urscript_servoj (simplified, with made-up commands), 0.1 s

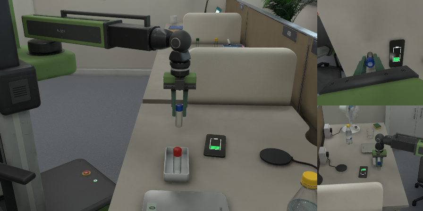R joints 73 153 0 -90 62, 248 -644 107, 0 0 -100, 71 -71 0, 25. Torso joints 613. Camera -510 -1401 569, 61 70 -38, 75 -66 -1
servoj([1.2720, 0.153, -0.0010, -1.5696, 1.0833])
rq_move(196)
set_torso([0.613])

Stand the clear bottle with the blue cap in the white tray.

servoj([1.3186, 0.169, -0.0012, -1.5692, 1.0371])
rq_move(210)
